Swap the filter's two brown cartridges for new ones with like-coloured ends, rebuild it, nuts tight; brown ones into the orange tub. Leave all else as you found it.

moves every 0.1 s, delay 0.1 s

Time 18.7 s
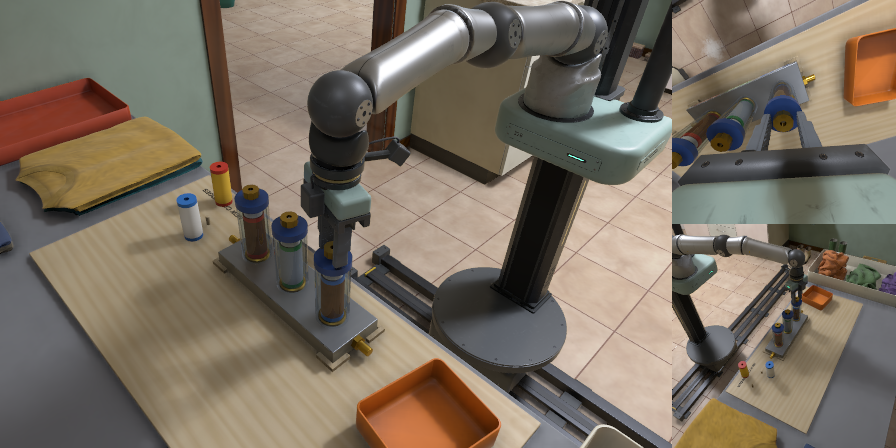C539 R502630390497600497528498404035e563573461

R500499500499553498500
R500500499499553498500
R501501499499552499500
R500499501498553499500
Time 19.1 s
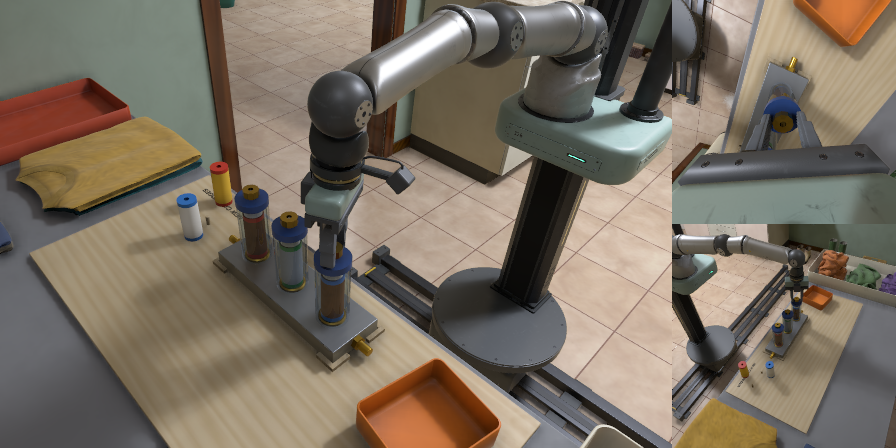C539 R502630390497600497450496413035e564573460

R500500501498553498500
R500500501498553498500
R500500500499553498500
R500499500499553499500
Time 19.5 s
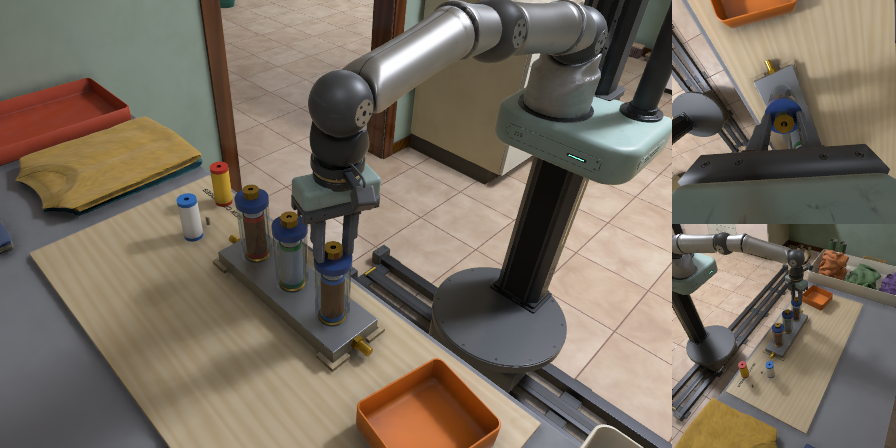C539 R502630391497600497403497476035e564573460

R500501499499552499500
R500499500498553498500
R500501500498553498500
R500500500498553498500
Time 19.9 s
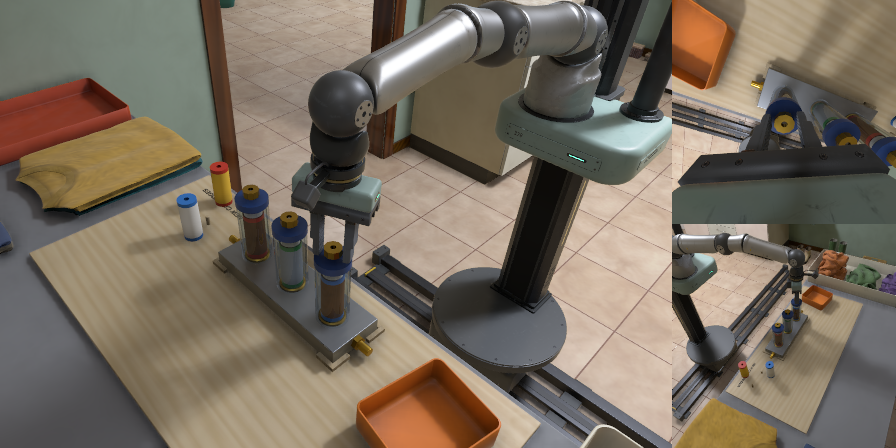C539 R502630391497600497415499553035e565573459

R501500500498553498500
R500500501499553498500
R500499500499552499500
R500501499499552499500
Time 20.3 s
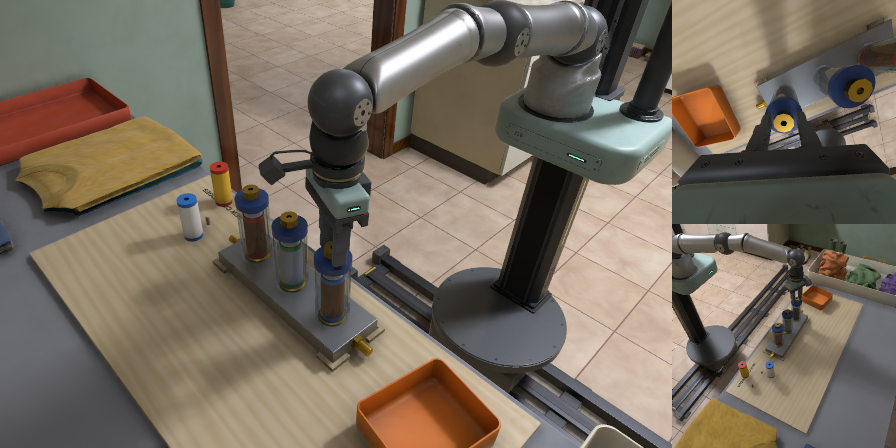C539 R502630391497600497479502598035e565573458

R500500500498553498500
R500500500498553498500
R500500500498552499500
R500500500498553499500
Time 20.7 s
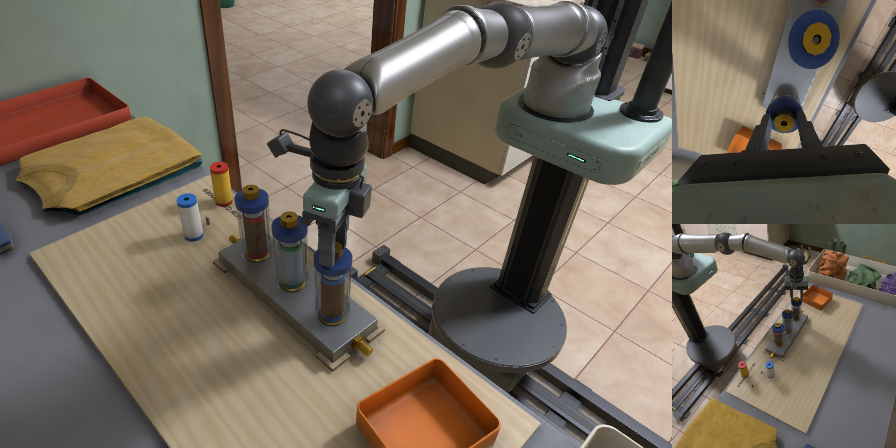C539 R502630390497600497564504577035e566572458

R500499500498553498500
R500500500499553498500
R500501500499553498500
R500500500498552499500
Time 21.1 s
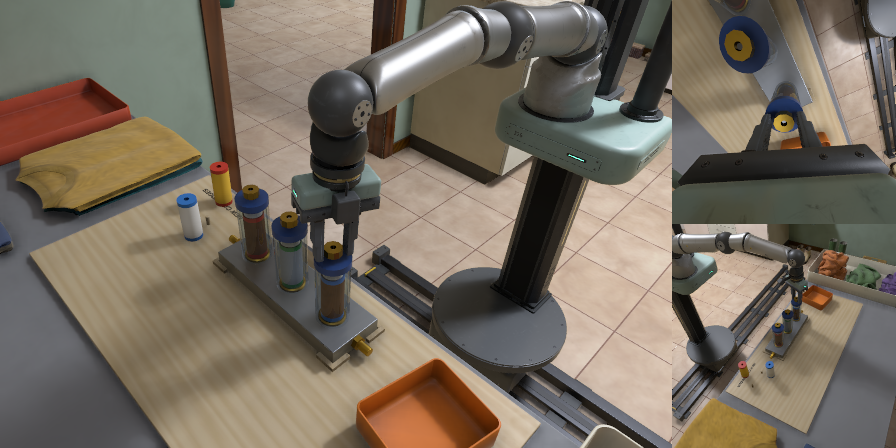C539 R502630391498600497598503517035e567573457

R500500500498549499500
R500499500499531499500
R499500500
hold
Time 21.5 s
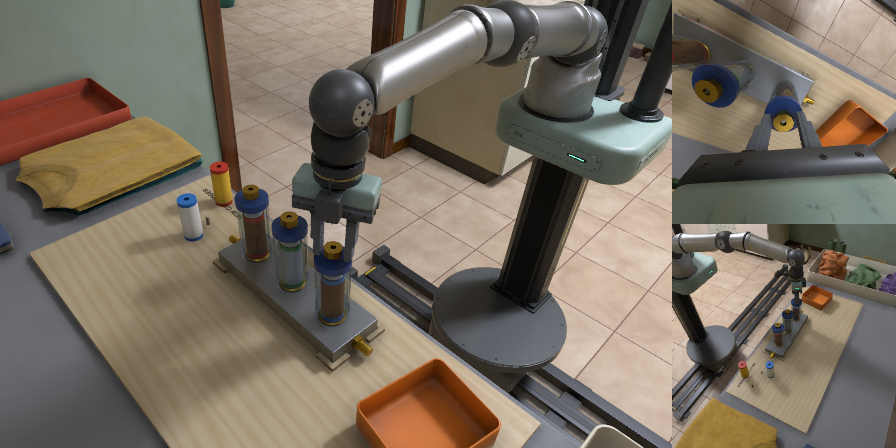C539 R502630391497600497596502471035e567572457

R500500500500500500500
hold
hold
R500500500500500500481
